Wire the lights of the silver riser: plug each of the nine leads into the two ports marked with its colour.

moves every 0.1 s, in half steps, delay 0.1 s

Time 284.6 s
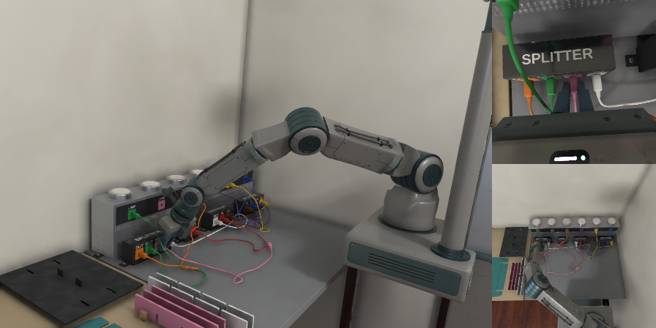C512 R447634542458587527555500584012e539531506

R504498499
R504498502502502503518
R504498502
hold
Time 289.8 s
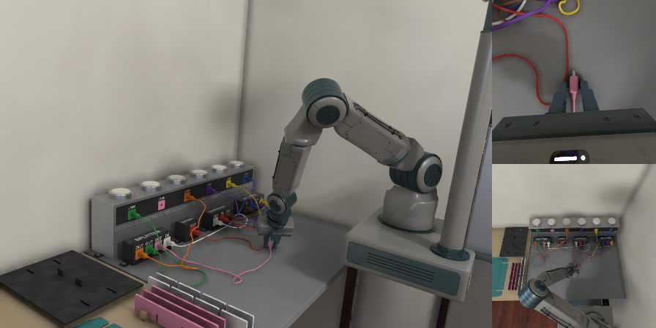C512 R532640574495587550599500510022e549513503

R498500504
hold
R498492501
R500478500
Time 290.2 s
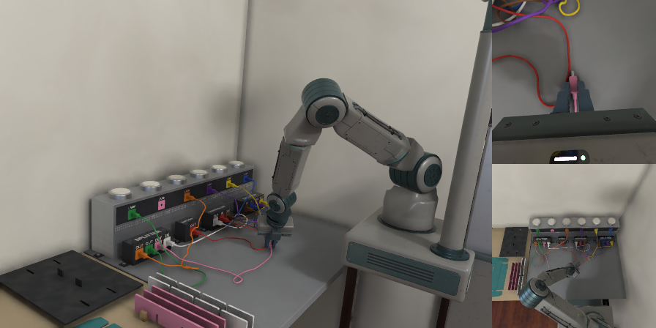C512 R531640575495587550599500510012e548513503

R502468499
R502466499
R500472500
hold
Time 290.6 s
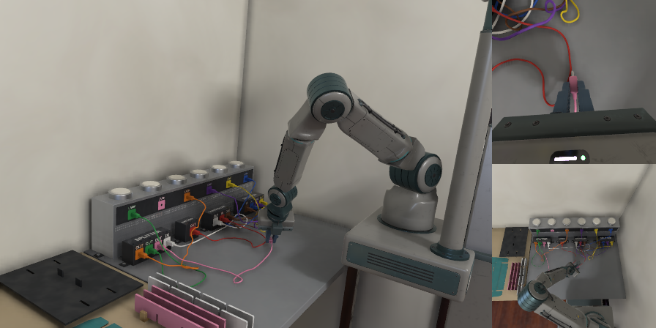C512 R531634575495587550599500510012e552509501

hold
R500500500
hold
R497492499500498500500
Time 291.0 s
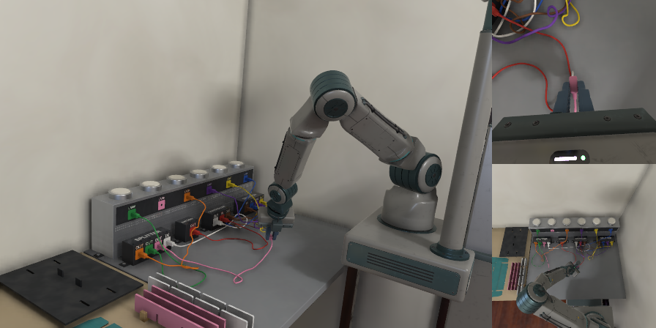C512 R531633575495587550599500510012e553508500

R487482499500494500500
R471462496500488500500
R451438492500480500500
R433428487500472500500
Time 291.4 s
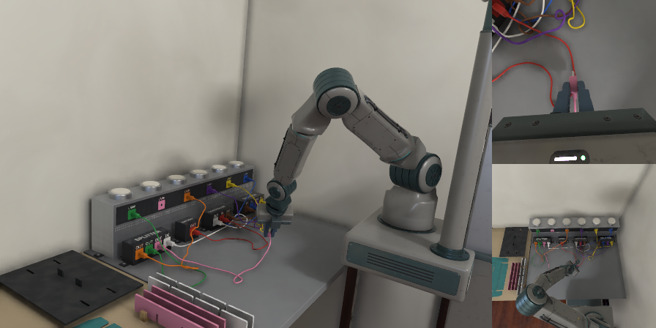C512 R528629574493587549599500515012e555506500

R418430486500466500500
R404444483501462502500
R394458482501460502500
R389474479500458500500
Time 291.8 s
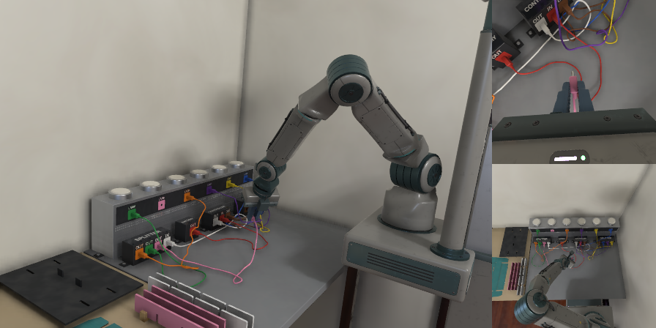C512 R512615571482587546593500537012e561498500

R389486471500456500500
R390496463498456501500
R392500457499456503500
R393502464499462503500
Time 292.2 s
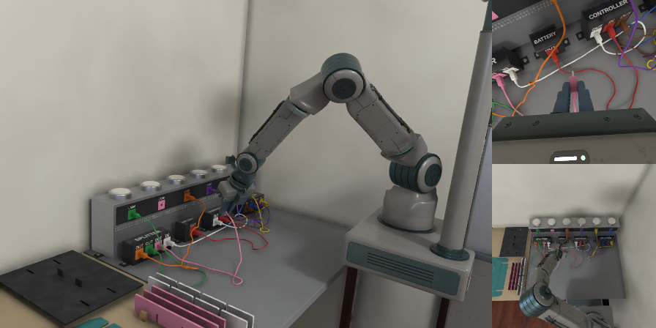C512 R488611565469587539577499564012e558497507

R396502474500468500500
R404498490500476500500
R411494504498484501500
R429494512498490501500
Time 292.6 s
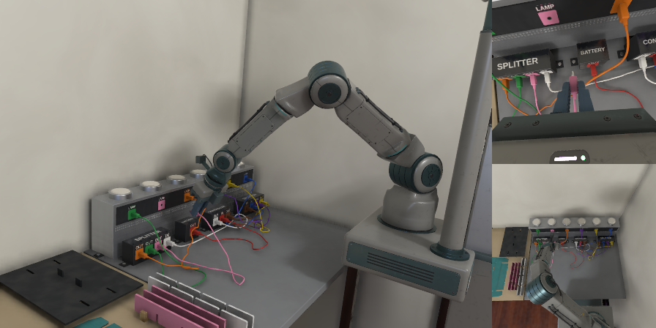C512 R466611560460587530560499580012e551503515

R450498512498494501500
R472498505501496502500
hold
hold
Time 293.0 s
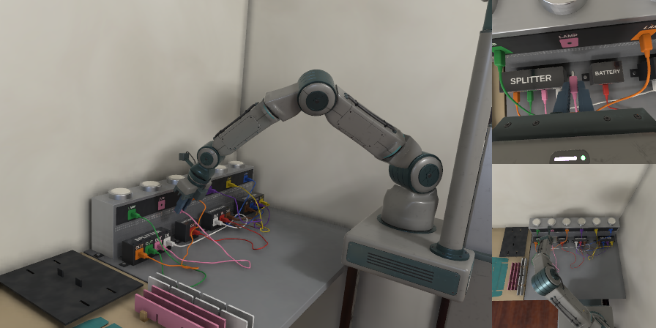C512 R455611562459587528555500583012e546508520

hold
hold
R490500510499500498500
R477498516
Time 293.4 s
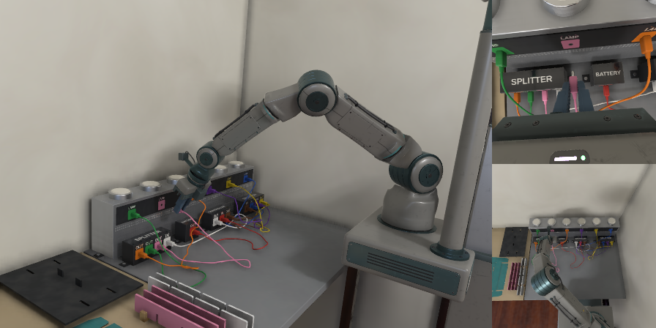C512 R455611562458586528555500583012e546508520

R466500525496500498500e482526520
R462500526e479532522
R464498525e480530523
R470500520e485524520
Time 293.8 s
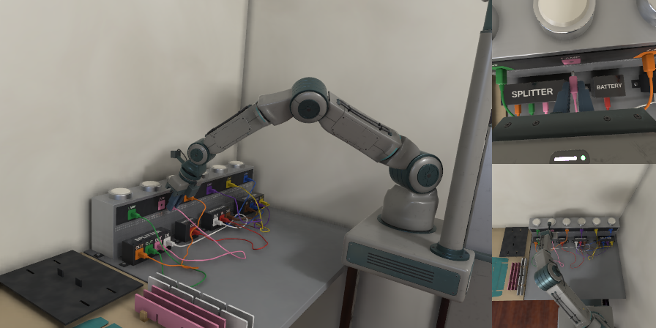C512 R447611567460588526555500583012e542513524

R477500516
R479498512
R480498513
R480498513
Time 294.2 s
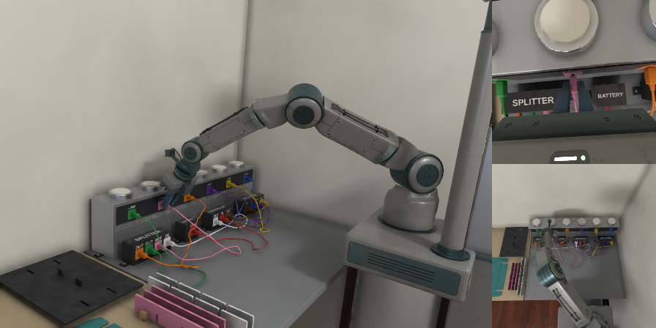C512 R444611569461588526555500583012e540517527

R485498510
hold
hold
R495498503
R503498501
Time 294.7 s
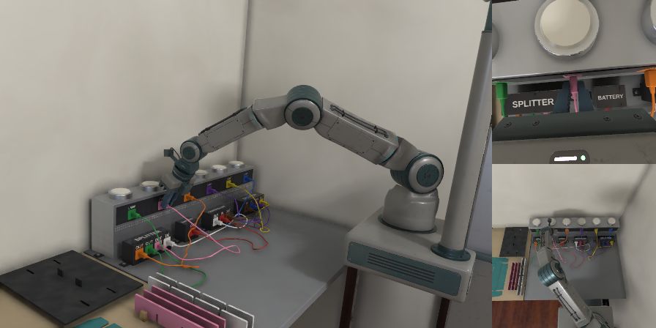C512 R443611569461588526555500583012e539518528

R504498499
R503498498501500502518
hold
hold
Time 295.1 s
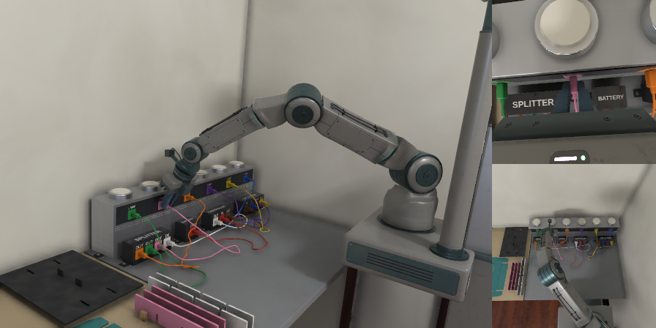C512 R443611570459588526555501584023e540517527

hold
hold
R503492498
R508482494
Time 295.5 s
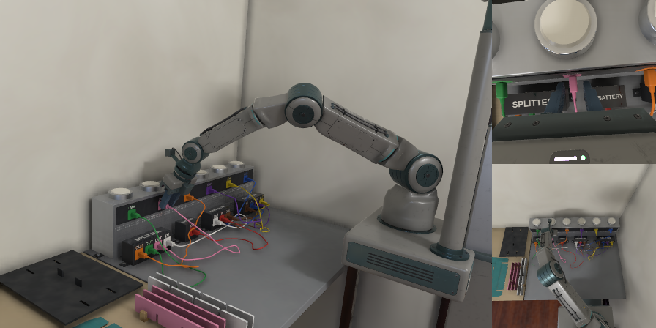C512 R443610569459587526555500583030e540517527

R521466488
R536452483
R557446474
R574448470
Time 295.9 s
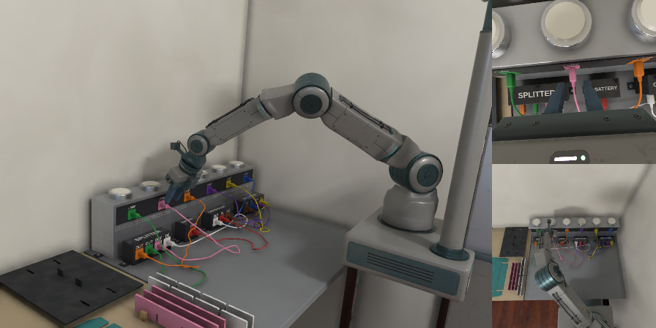C512 R449603566459587526555500584030e544510525

R588452469
R597458473
R603470474
R606480474502500499500
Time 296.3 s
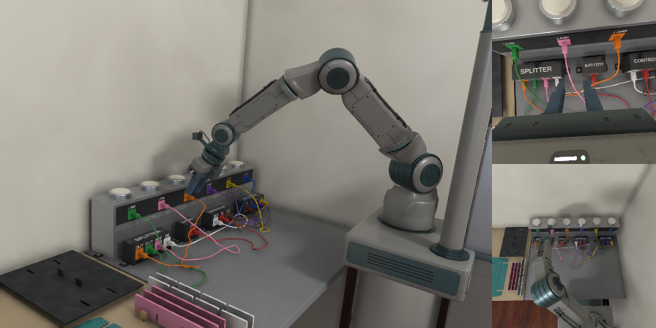C512 R468593560459587526555501584030e558493519

R608486470
R609486468
R607482469
R602478469501500502500
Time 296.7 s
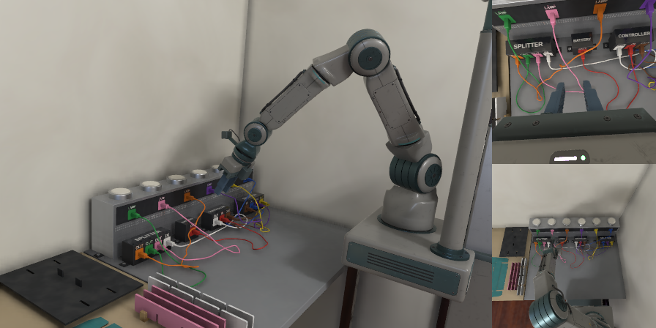C512 R490589553459587527554500584030e574481514

R595478472
R581480474
R558484482
R535490491
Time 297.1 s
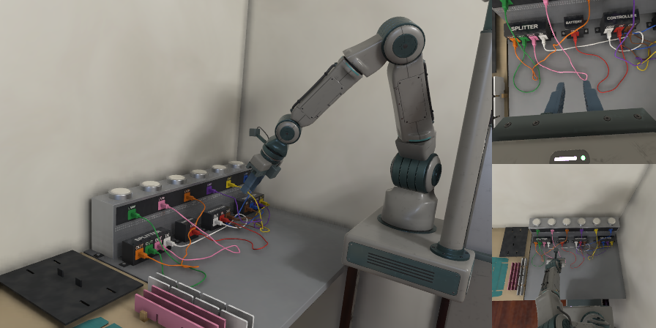C512 R509585547457586527554501584030e591472510

R517496496
hold
hold
hold
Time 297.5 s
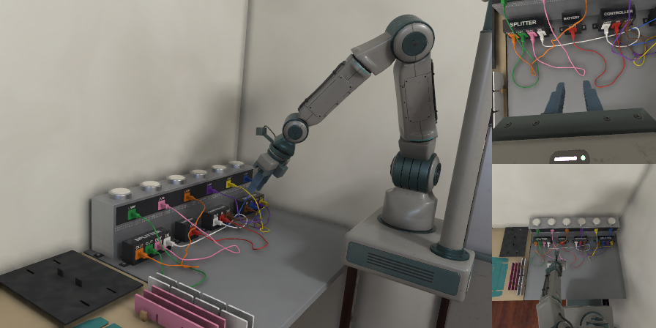C512 R512584547458587527554500584030e596471509

hold
hold
hold
hold
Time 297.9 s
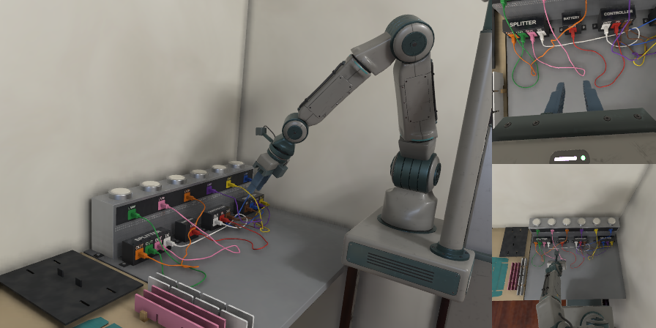C512 R512584547458587527554500584030e596471509

hold
hold
hold
hold
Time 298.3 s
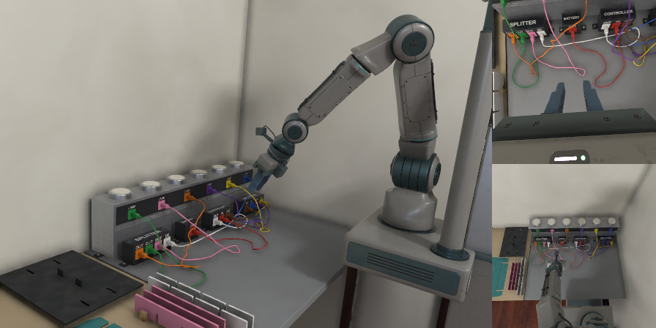C512 R512584547458587527554500584030e596471509

done
